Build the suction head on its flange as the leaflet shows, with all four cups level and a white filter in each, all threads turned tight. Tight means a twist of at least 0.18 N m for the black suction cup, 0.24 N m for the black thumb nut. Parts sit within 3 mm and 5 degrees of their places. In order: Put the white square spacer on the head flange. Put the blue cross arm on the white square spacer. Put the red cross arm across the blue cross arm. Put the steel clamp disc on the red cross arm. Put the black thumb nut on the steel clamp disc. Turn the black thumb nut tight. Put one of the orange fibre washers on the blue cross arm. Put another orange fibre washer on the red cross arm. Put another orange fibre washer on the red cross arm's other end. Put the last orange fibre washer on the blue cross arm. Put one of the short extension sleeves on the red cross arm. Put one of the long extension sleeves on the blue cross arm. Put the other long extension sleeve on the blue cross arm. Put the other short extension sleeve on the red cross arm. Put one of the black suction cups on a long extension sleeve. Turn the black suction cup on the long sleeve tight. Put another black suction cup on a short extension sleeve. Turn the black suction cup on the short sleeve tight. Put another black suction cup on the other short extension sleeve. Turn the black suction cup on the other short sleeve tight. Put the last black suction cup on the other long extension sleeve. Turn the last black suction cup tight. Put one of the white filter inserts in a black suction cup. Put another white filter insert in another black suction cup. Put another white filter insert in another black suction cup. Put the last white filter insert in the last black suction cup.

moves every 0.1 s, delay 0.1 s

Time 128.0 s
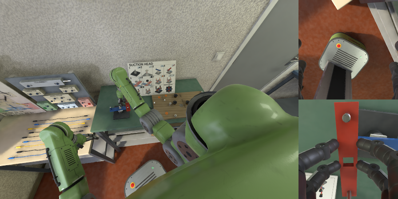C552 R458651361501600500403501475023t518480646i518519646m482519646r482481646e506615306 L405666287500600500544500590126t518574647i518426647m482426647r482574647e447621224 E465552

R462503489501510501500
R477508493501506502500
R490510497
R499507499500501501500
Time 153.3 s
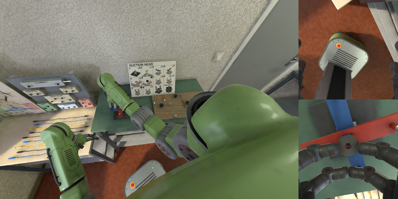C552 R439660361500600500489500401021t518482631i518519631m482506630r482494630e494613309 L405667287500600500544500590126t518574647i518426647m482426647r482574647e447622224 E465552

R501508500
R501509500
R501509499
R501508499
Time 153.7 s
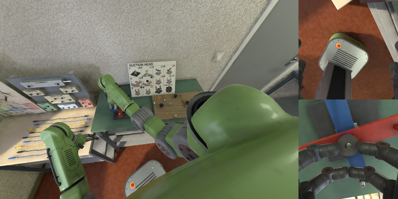C552 R439664361500600500489500401021t518482631i518519631m482506630r482494630e494614309 L405667287500600500544500590126t518574647i518426647m482426647r482574647e447622224 E465552

R501508499
R501506499
R501504499
hold
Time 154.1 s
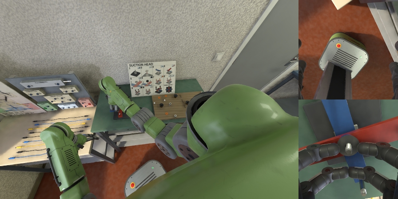C552 R439667361500600500489500401021t518482631i518519631m482506630r482494630e495616309 L405667287500600500544500590126t518574647i518426647m482426647r482574647e448622224 E465552

hold
Rt500503498i500495498m500497499r500503499
Rt500501500i500498500m500499500r500501500
Rt500499500i500501500m500501500r500499500
Ri500502500r500499500
Rt500498500i500503500m500502499r500498499
Rt500497500i500503500m500503499r500497499
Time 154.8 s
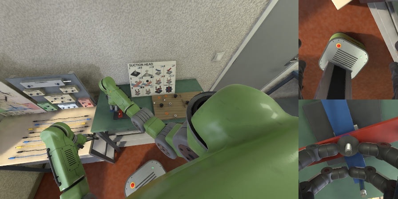C552 R439667361500600500489500401023t518481631i518520631m482507630r482492630e495616309 L405667287500600500544500590126t518574647i518426647m482426647r482574647e447622224 E465552

Rt500494500i500506500m500508500r500493500
Rt500491500i500510500m500514501r500486501
Rt500492500i500510500m500513501r500487501
Ri500508500
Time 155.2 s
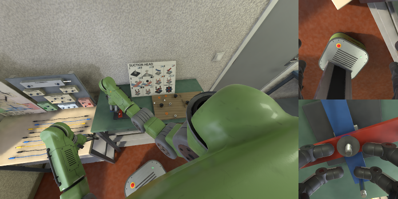C552 R439667361500600500489500401038t518474631i518527631m482517630r482483630e495616309 L405667287500600500544500590126t518574647i518426647m482426647r482574647e447622224 E465552

Rt500497500i500496500
Rt500505500i500495500
hold
Rt500498501i500497500m500499500r500501500
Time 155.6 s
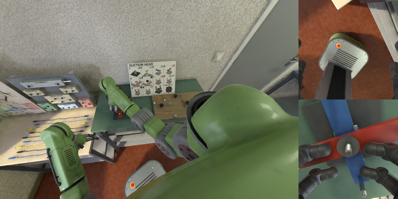C552 R439667361500600500489500401038t518473631i518527630m482523630r482477631e495616309 L405667287500600500544500590126t518574647i518426647m482426647r482574647e447622224 E465552

Rt500499499i500493498m500496498r500504498
hold
Rt500502499i500495499m500497499r500503499
Rt500504501i500502502m500503502r500497502
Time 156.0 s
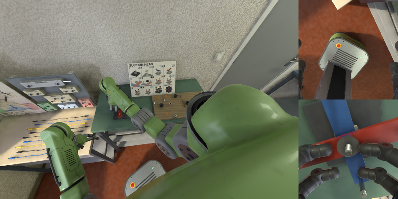C552 R439667361500600500489500401032t518473630i518521629m482520629r482480629e495616309 L405667287500600500544500590126t518574647i518426647m482426647r482574647e447622224 E465552

Rt500503501r500496502
R501498499i500503501m500503501r500497501
R502490499
R506482500
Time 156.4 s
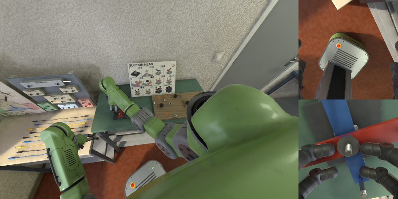C552 R439667361500600500489500401031t518476631i518523631m482523631r482477631e495616309 L405667287500600500544500590126t518574647i518426647m482426647r482574647e447622224 E465552

R518478500500499500500
R532479501500497500500
R546484502500496500500
R554489502499496499500
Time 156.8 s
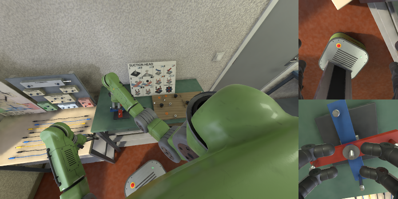C552 R448658362499600501492501400031t518476631i518523631m482523630r482477631e499615307 L405667287500600500544500590126t518574647i518426647m482426647r482574647e448622224 E465552

R557494502499495499500
R558498502499495499500
R558501502500495499500
R557502502500495499500
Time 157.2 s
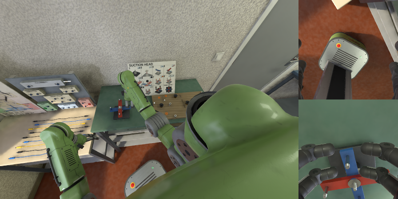C552 R471656363499600500498500400031t518476631i518523631m482523630r482477631e512616303 L405667287500600500544500590126t518574647i518426647m482426647r482574647e447622224 E465552

R557502503499495499500
R557503503499495499500
R558504502500495499500
R558504502500495499500
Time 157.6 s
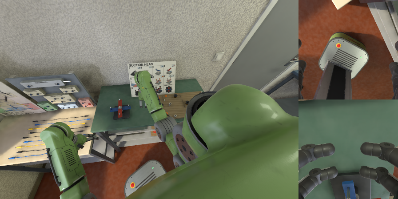C552 R494657364499600500505500400031t518476631i518523631m482523630r482477631e523617297 L405667287500600500544500590126t518574647i518426647m482426647r482574647e447622224 E465552

R558504502500495499500
R557504502500495498500
R557504502500495498500
R557503502500495499500
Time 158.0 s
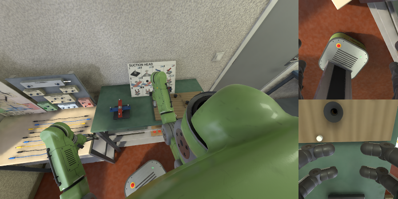C552 R518659366499600500512501401031t518476631i518523631m482523630r482477631e531617293 L405667287500600500544500590126t518574647i518426647m482426647r482574647e447622225 E465552

R557503502500495499500
R557503502500495499500
R557503502500495499500
R557504502500495499500
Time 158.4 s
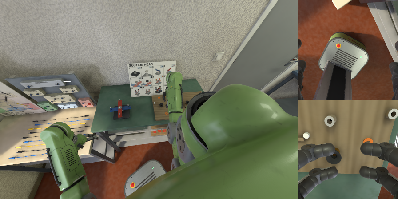C552 R541660367499600500520500402031t518476631i518523631m482523630r482477631e536617292 L405667287500600500544500590126t518574647i518426647m482426647r482574647e447622225 E465552

R556503502500495499500
R556503502500495499500
R557503502500495499500
R557503502501496499500
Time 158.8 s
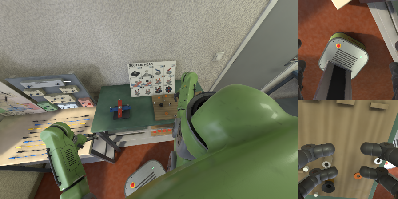C552 R564662368499600500527500404031t518476631i518523631m482523630r482477631e542615295 L405667287500600500544500590126t518574647i518426647m482426647r482574647e447622225 E465552

R556503502501496499500
R556503502500495499500
R557503502500495499500
R556503503501495499500
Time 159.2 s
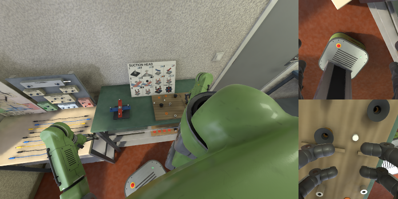C552 R588664369499600499533500406031t518476631i518523631m482523630r482477631e551613302 L405667287500600500544500590126t518574647i518426647m482426647r482574647e447622225 E465552

R556503503501495499500
R556504502501495499500
R555505502501495499500
R552506502501496499500
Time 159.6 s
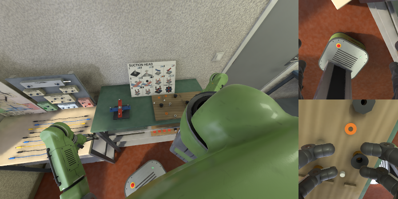C552 R611666371499600499540500408031t518476631i518523631m482523630r482477631e564610309 L405667287500600500544500590126t518574647i518426647m482426647r482574647e447622224 E465552

R541507501501497499500
R527508501501498499500
R513505500
hold
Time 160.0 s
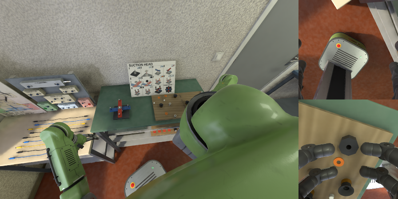C552 R626670371499600499543500410031t518476631i518523631m482523630r482477631e574606314 L405667287500600500544500590126t518574647i518426647m482426647r482574647e446622224 E465552

hold
hold
hold
hold
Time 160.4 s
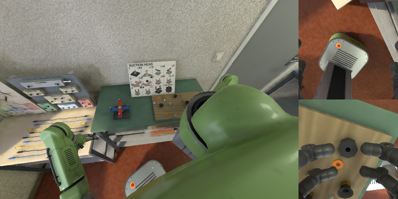C552 R627669372500600500543500410031t518476631i518523631m482523630r482477631e575606314 L405667287500600500544500590126t518574647i518426647m482426647r482574647e447622225 E465552

hold
R499499499
hold
R499499498
hold
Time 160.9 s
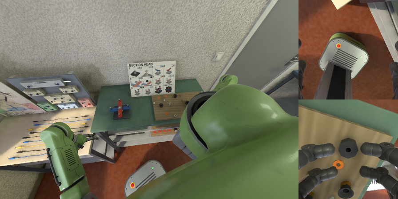C552 R626670372500600500543500410031t518476631i518523631m482523630r482477631e575606314 L405667287500600500544500590126t518574647i518426647m482426647r482574647e446622224 E465552

hold
R500502499500493500500
R500504499500487500500
R499504499500484500500
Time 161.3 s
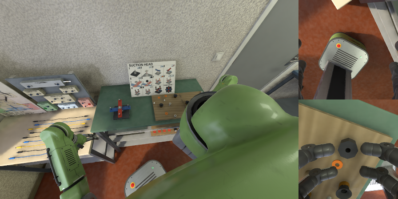C552 R626671372500600500549500413031t518476631i518523631m482523630r482477631e575606314 L405667287500600500544500590126t518574647i518426647m482426647r482574647e446622224 E465552

R500504499501484499500
R500504499501484500500
R500505498500486500500
R500508498500491500500
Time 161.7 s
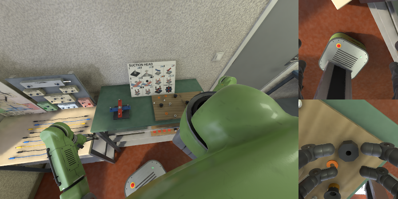C552 R627673372500600500567500426031t518476631i518523631m482523630r482477631e575606314 L405667287500600500544500590126t518574647i518426647m482426647r482574647e446622224 E465552

R499512499
R499513499
R500513499
R500510498
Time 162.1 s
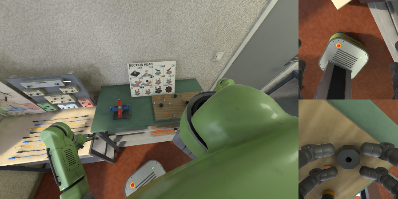C552 R626678372500600500571500430031t518476631i518523631m482523630r482477631e575608314 L405667287500600500544500590126t518574647i518426647m482426647r482574647e446622224 E465552

R500506498
R500503498
hold
R499499499
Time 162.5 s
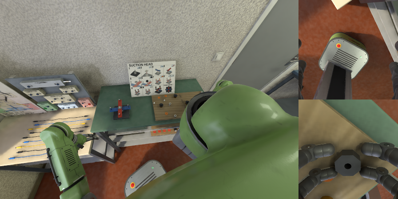C552 R627681371500600500571500430031t518476631i518523631m482523630r482477631e575609314 L405667287500600500544500590126t518574647i518426647m482426647r482574647e446622224 E465552

Rt500504500i500497500m500497500r500503500
Rt500506500i500495500m500495500r500505500
Ri500495500r500505500
Rt500503500i500495500m500495500r500505500
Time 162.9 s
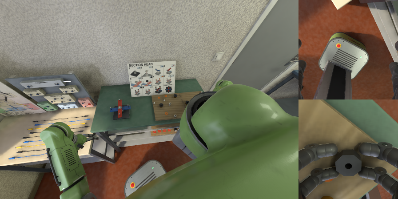C552 R626681372500600500571500430023t518481631i518520631m482520630r482480631e575609314 L405667287500600500544500590126t518574647i518426647m482426647r482574647e446622224 E465552

Rt500502500i500495500m500495500r500505500
Rt500502500i500495500m500495500r500505500
Rt500503500i500495500m500495500r500505500
Rt500504500i500495500m500495500r500505500
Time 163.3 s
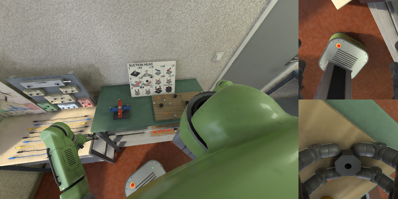C552 R626681372500600500571500430015t518483631i518514631m482514630r482486631e575609314 L405667287500600500544500590126t518574647i518426647m482426647r482574647e446622224 E465552

Rt500504500i500499500m500495500r500501500
Rt500500499i500498499m500498499r500502499
Rt500502497i500494496m500495496r500506496
Rt500505496i500490494m500491494r500511494
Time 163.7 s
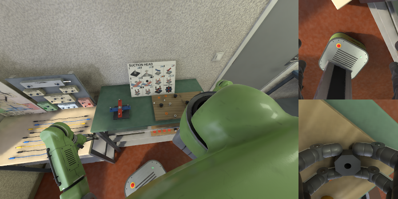C552 R626681372500600500571500430012t518485631i518513631m482512631r482487631e575609314 L405667287500600500544500590126t518574647i518426647m482426647r482574647e446622224 E465552

Ri500490495r500511494
hold
Ri500492496r500509495
hold
hold
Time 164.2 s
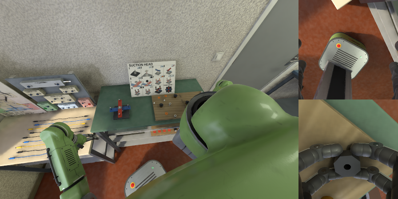C552 R626681372500600500571500430009t518486630i518511629m482511629r482489630e575609314 L405667287500600500544500590126t518574647i518426647m482426647r482574647e446622224 E465552

hold
hold
R500498498
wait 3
R498492499500499500500
R493484499
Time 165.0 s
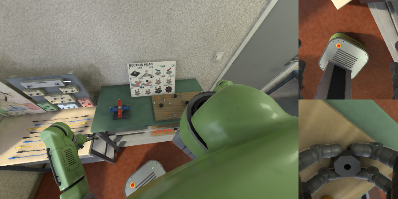C552 R626680371500600500571500430009t518486630i518511629m482511629r482489630e575609314 L405667287500600500544500590126t518574647i518426647m482426647r482574647e446622224 E465552

R479480498500497500500
R465480496500494500500
R453482495500493500500
R447485496500492500500
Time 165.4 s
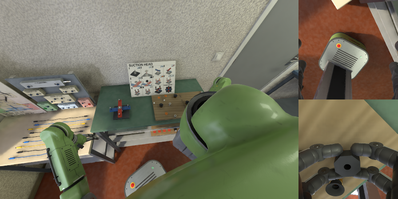C552 R616673371500600501575500434009t518486630i518511629m482511629r482489630e569609311 L405667287500600500544500590126t518574647i518426647m482426647r482574647e446622224 E465552

R445489496499492501500
R445491496499491501500
R445493496499491501500
R444494495499492501500
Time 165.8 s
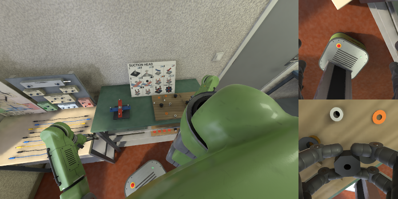C552 R594668370501600501582500443009t518486630i518511629m482511629r482489630e556612304 L405667287500600500544500590126t518574647i518426647m482426647r482574647e447622225 E465552

R444494495499492501500
R444494496500491501500
R444494496500491501500e480507487
R444494496499492501500e482508489
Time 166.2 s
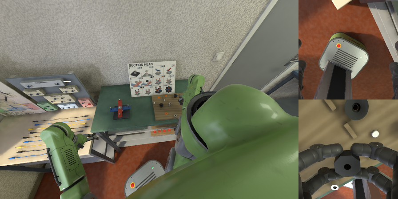C552 R572666368501600501589500454009t518486630i518511629m482511629r482489630e546613297 L405667287500600500544500590126t518574647i518426647m482426647r482574647e447622225 E465552

R444495495499492501500e484505490
R445494496500491501500e485502492
R444495498500491501500e487506496 Le500499500
R444494500500491501500e488506501 Le500498500
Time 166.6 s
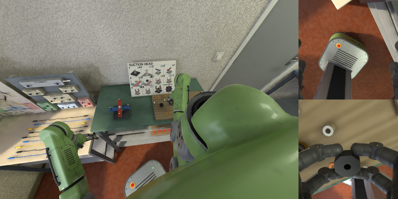C552 R549662367501600501594499465009t518486630i518511629m482511629r482489630e539615292 L405666287500600500544500590126t518574647i518426647m482426647r482574647e447621225 E465552

R444494499499492501500
R444494497499492501500
R445494494500492501500
R446494492500491501500
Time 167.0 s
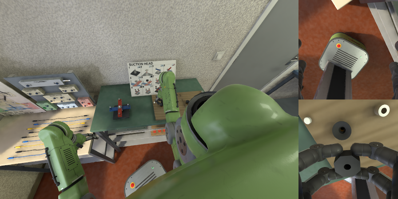C552 R526660366501600500597499476009t518486630i518511629m482511629r482489630e534615292 L405665287500600500544500590126t518574647i518426647m482426647r482574647e447620225 E465552

R445494492500491501500
R445494494500491501500
R446494496500492501500
R445494496500492501500
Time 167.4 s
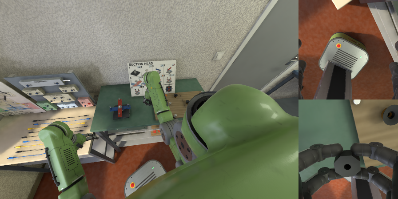C552 R503657364501600500599499489009t518486630i518511629m482511629r482489630e528614293 L405665287500600500544500590126t518574647i518426647m482426647r482574647e447620225 E465552

R445494496500492501500
R445494496500492501500
R446495496500491501500
R445495496500491501500
